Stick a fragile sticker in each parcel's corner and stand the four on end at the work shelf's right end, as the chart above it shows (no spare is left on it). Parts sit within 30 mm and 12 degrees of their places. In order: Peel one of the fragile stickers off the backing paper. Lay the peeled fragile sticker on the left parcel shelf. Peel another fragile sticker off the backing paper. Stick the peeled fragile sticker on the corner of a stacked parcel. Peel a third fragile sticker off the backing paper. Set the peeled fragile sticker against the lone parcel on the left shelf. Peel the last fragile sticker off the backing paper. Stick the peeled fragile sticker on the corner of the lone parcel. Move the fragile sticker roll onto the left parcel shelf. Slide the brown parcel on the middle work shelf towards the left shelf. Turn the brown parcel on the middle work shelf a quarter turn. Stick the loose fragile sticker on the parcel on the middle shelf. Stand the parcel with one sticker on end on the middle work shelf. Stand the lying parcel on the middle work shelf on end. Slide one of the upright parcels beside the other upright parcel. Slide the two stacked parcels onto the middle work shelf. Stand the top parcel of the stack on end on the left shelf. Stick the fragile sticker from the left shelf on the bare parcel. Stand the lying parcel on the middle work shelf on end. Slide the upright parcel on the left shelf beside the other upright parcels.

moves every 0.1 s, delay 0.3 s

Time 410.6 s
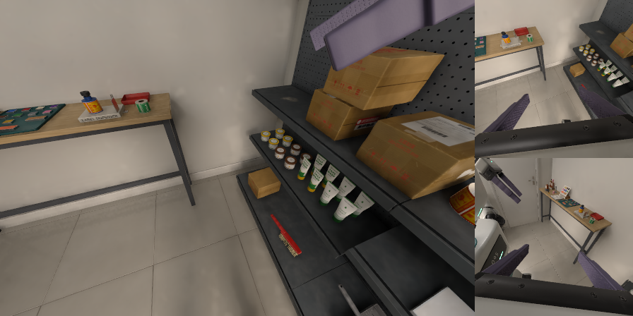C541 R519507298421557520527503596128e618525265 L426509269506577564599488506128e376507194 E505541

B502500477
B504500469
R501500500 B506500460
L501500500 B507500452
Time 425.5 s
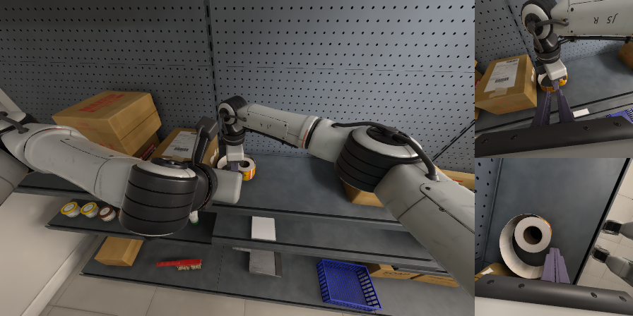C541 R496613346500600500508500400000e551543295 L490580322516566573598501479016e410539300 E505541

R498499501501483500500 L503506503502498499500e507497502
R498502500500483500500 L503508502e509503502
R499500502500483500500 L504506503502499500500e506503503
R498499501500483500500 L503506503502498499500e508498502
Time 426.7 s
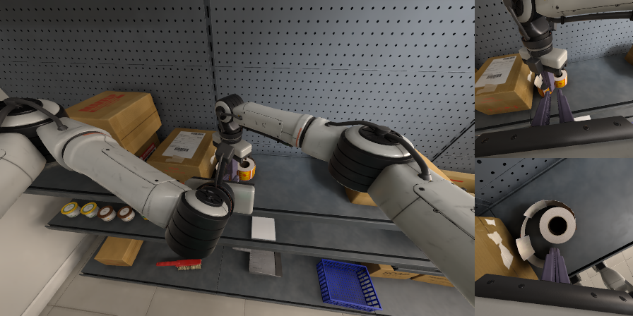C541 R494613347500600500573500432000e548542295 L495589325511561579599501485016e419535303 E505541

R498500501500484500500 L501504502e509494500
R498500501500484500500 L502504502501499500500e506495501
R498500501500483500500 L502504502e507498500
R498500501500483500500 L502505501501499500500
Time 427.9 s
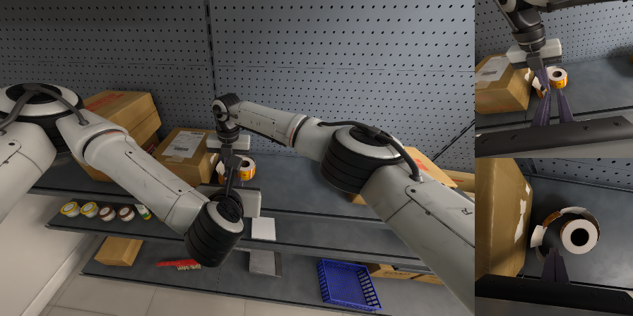C541 R492612348500600500599500489000e544542294 L497593327509557581599501489016e427530304 E505541

L496531505
R500501500500499500500 L495535507
L496531508e498516501
R500500500 L495526509e497511500
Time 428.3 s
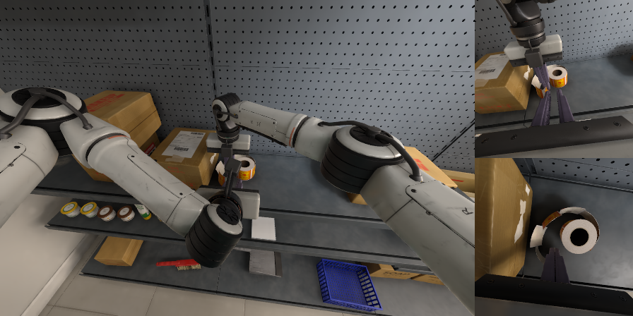C541 R492612348500600500599500488000e544542294 L497597328509557581599500489016e427532304 E505541

L494519510e494506500
L490511510
L488504509
L491501509
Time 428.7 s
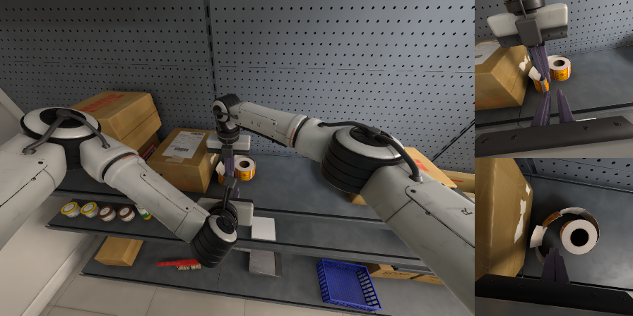C541 R492613348500600500599500489000e544542294 L494610332509557582599501489016e427539304 E505541

L497500510
L501500511
L502499510
L501499506
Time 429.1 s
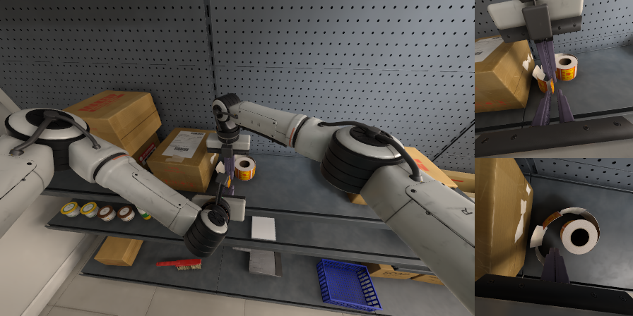C541 R492612348500600500599500489000e544542294 L491612336509557581599500489016e422540303 E505541

hold
hold
hold
L500501501500500499484
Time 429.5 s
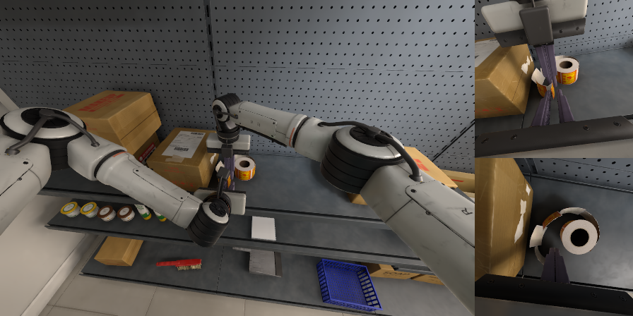C541 R492612348500600500599500489000e544542294 L491612339509557581599500489016e421539303 E505541

L500501502
hold
R500500500500500500516
hold
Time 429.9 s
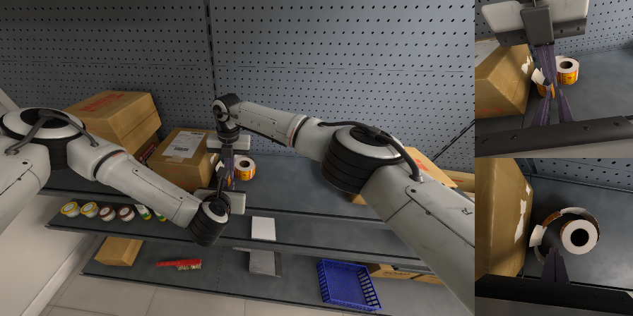C541 R492612348500600500599500489000e544542294 L491612339509557581599500489016e421539303 E505541

hold
hold
L500500498
L500500491
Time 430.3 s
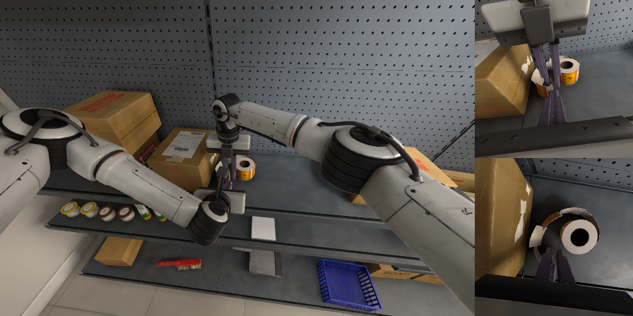C541 R492612348500600500599500489016e544542294 L491612340509557581599500489000e420539303 E505541

L500499484e506499501
L501497481
R500498500500500500510 L502494481
R500489500 L504483485
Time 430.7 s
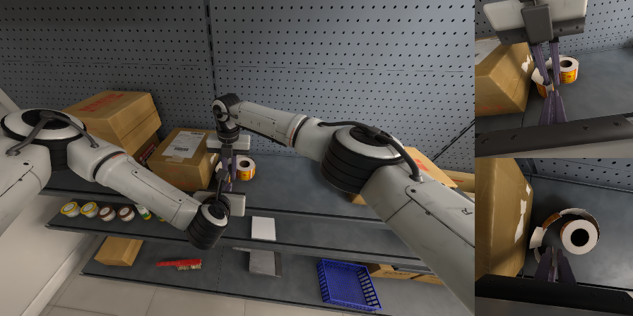C541 R492612348500600500599500489016e544542294 L491612337509557581599500489000e421540303 E505541

R500479500 L505472490
R501474499 L506469494
R501473497 L505474496e505483499
R501472493 L503485498e505488499
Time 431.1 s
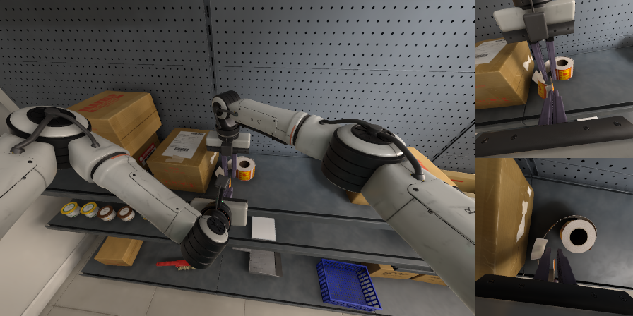C541 R492609348500600500599500489022e544541294 L492607330510557581599499489000e423539304 E505541

R502472489 Le501496500
R503474489
R503478490
R502488493
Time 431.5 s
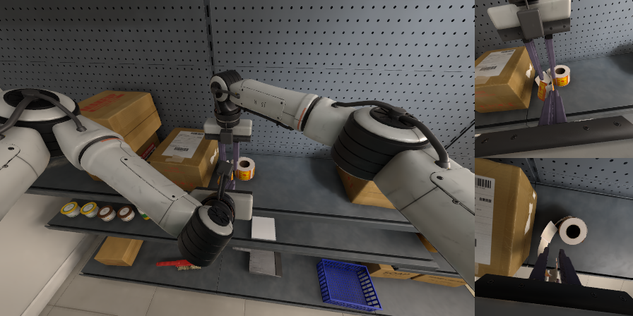C541 R492597346500600500599500489026e546535294 L494598328509557581599500489000e424532303 E505541

hold
R500500500
hold
R500501501500500500474 L500501500
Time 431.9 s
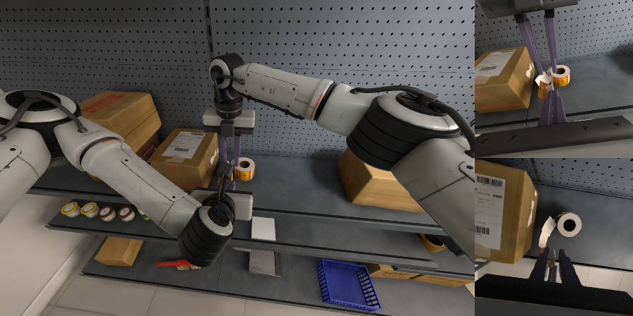C541 R493590342500600500599500489026e551530295 L494598328509557581599500489000e424533304 E505541

R500504504 L500509501
R499508507 L501519501
R499509508 L502523501
R499508508 L501523501
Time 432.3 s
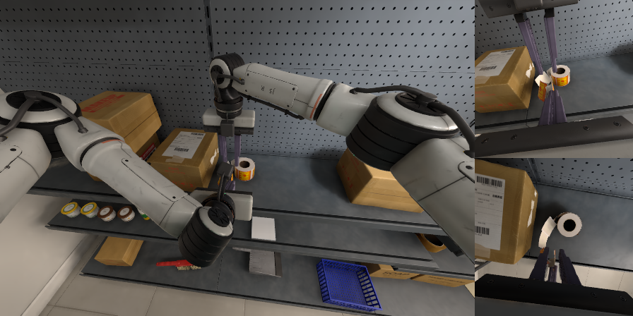C541 R493590343500600500599500489026e551530295 L494599328509557581599500489000e424533304 E505541

R499508507 L501521502
R499507506 L501519501
R500504504 L501512500
hold
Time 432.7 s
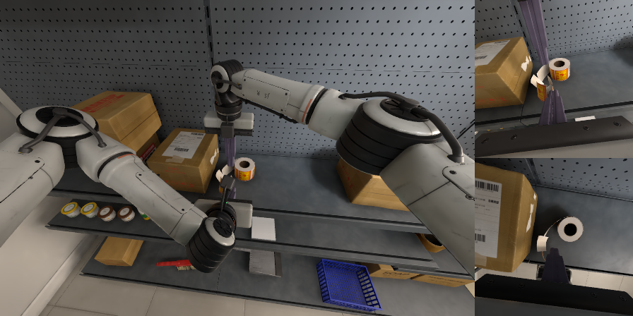C541 R493594346500600500599500489000e548532294 L494609329509557581599500489000e426539304 E505541

R500500500
hold
hold
hold
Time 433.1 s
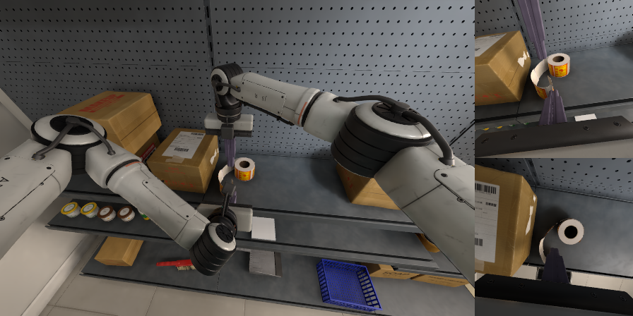C541 R493595347500600500599500489000e546533294 L495613329509557581599500489000e427543304 E505541

hold
R496512500
R492525501
R491530501
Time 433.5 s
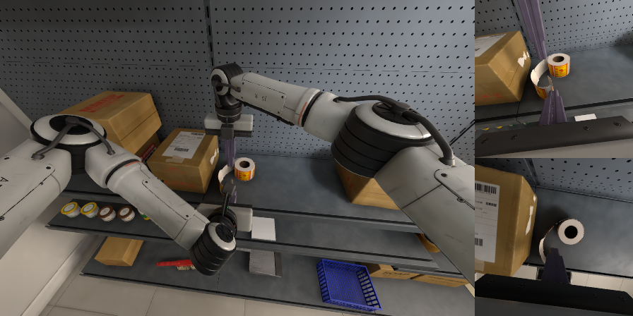C541 R493595347500600500599500489000e546533294 L495613329509557581599500489000e427543304 E505541

R492529500
R494526500
R495522500
R493516501
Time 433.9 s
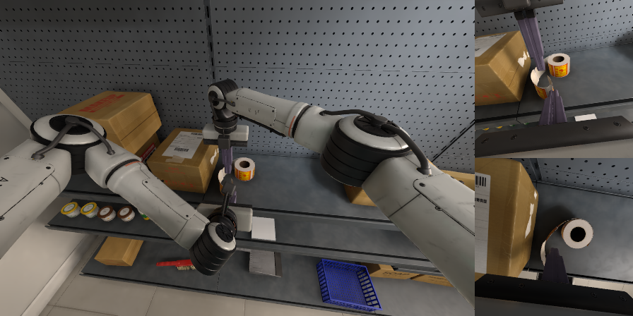C541 R490606347500600500599500489000e543538294 L495613329509557581599500489000e427543304 E505541

R491509501 L501500500
R493504501 L505500499
L509500498e512500501
L512500498e516499501
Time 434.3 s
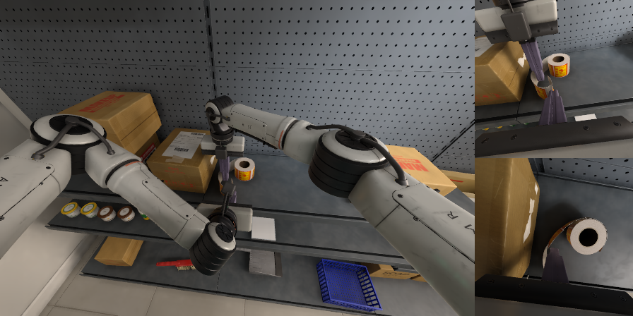C541 R487614348500600500599500489000e539543293 L495613329509557581599500489000e427543304 E505541

L513499497e514502501
L512499497e511503501
R500499500 L510499498
L507499499
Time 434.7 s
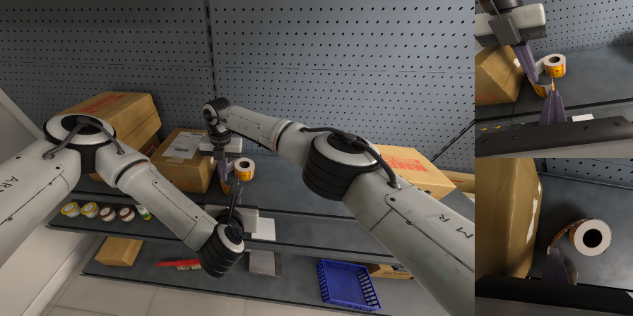C541 R486615348500600500599500489000e536543292 L499613328509557582599500489000e431543305 E505541

hold
hold
hold
hold
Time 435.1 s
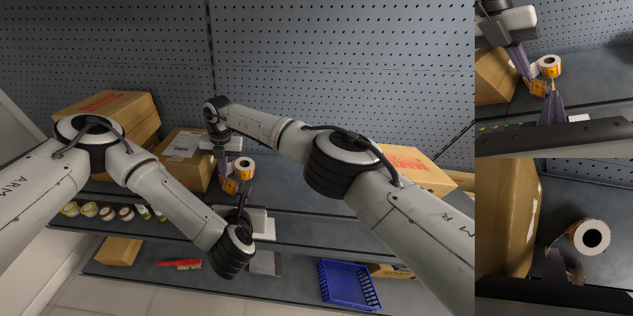C541 R486614348500600500599500489000e536543292 L503611327509557581599500489000e435543305 E505541

hold
hold
hold
hold
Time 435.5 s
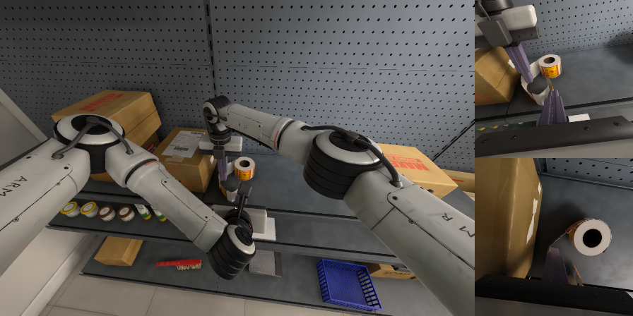C541 R486614348500600500599500489000e536543292 L503612327509557581599500489000e435543305 E505541

hold
hold
hold
hold
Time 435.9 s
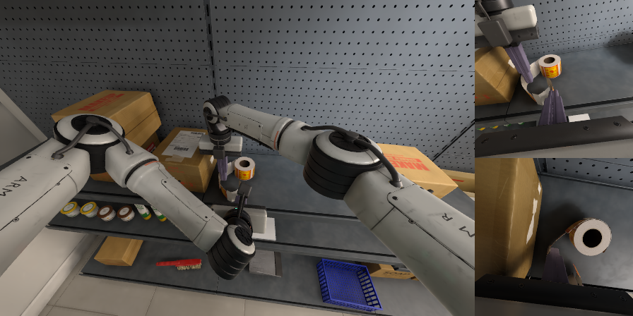C541 R486614348500600500599500489000e536543292 L503612327509557581599500489000e435543305 E505541

hold
hold
R501485499 L505489500e508487501
R503469498500500500526e504490501 L509478500e512474500
R508460496 L512475504e509475499
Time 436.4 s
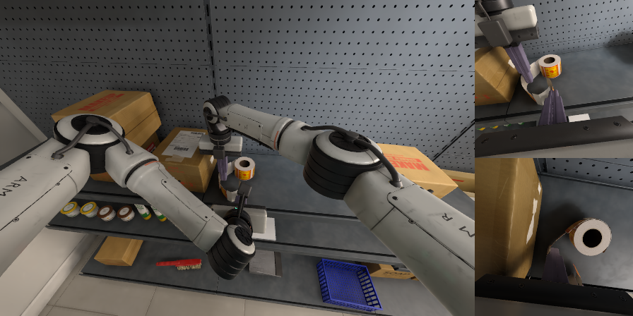C541 R486614348500600500599500489000e536543292 L503612328509557581599500489000e435543305 E505541

R513460493e526474504 L512477509
R519459491 L511480513
R524459488 L510483513
R530471486 L505492509
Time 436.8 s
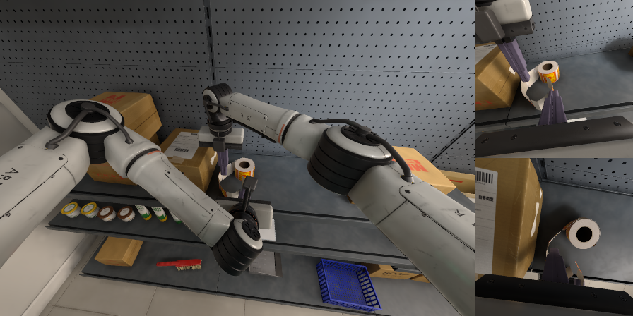C541 R487603347500600500599500489000e540540294 L506605328509557582599500489000e439535305 E505541

R534482488
R534493490
R529498492
R517501495
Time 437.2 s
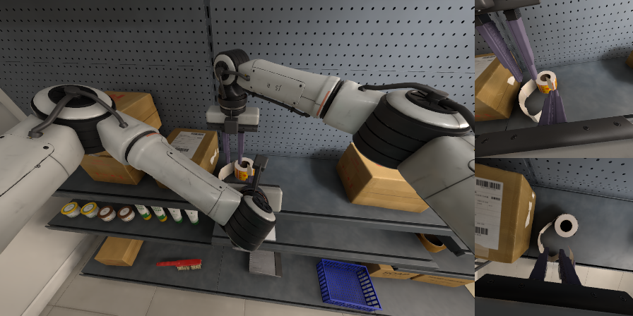C541 R498587342500600501599500489026e556529295 L510598333509557581599500489000e439531305 E505541

L500500500
hold
hold
R500510500
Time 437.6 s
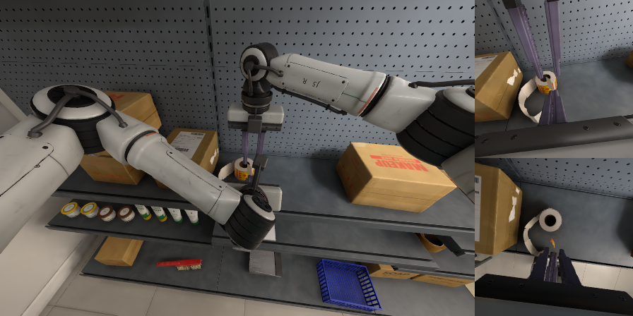C541 R510585339500600501599500489026e569528294 L510598333509557581599500489000e439531305 E505541

R500519500
R501521500
R501518500
R500511500
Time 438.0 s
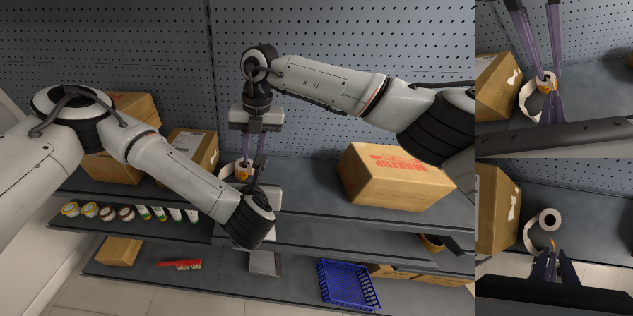C541 R510587339500600500599500489026e569529294 L510598333509557581599500489000e439531305 E505541

hold
hold
R500499500500500500474
hold
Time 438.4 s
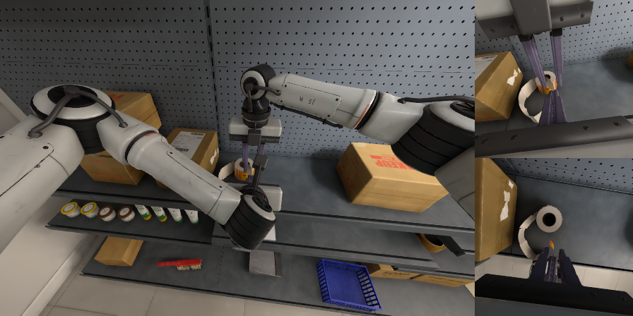C541 R510594339500600500599500489026e570533294 L510598333509557581599500489000e439531305 E505541

hold
hold
hold
hold
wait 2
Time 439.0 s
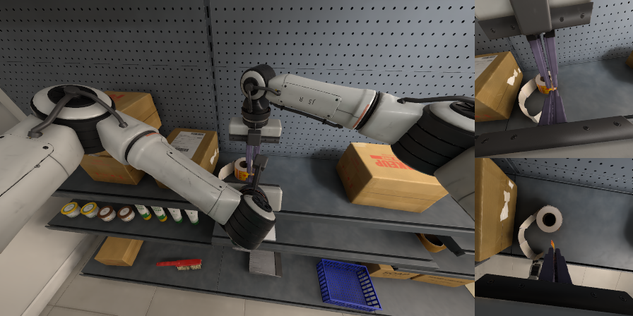C541 R510594339500600500599500489000e570533294 L510598333509557581599500489000e439531305 E505541

hold
hold
L501500500500500500516
hold
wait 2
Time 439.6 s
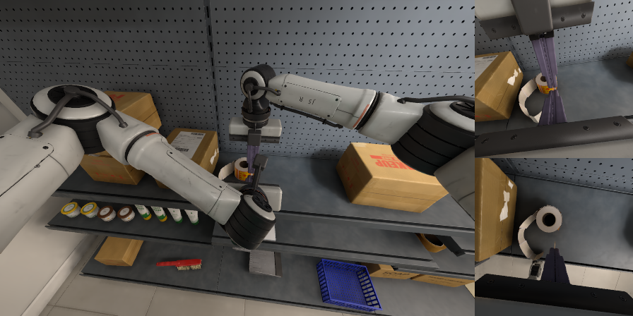C541 R510594339500600500599500489000e570533294 L510598333509557581599500489000e439531305 E505541

hold
hold
L499500498
L498499490
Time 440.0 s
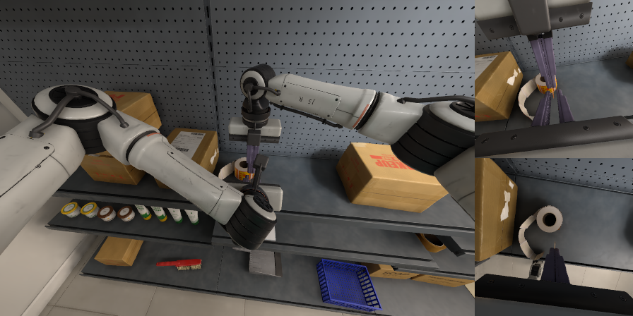C541 R510594339500600500599500489000e570533294 L510598333509557581599500489016e439531305 E505541

R500500500499500500500 L498498482
R500500500492500501500 L498498480
R500500500487497502500 L498498483e508494499
R500501500490479503500 L498499490e506492499
R500500500497459506500
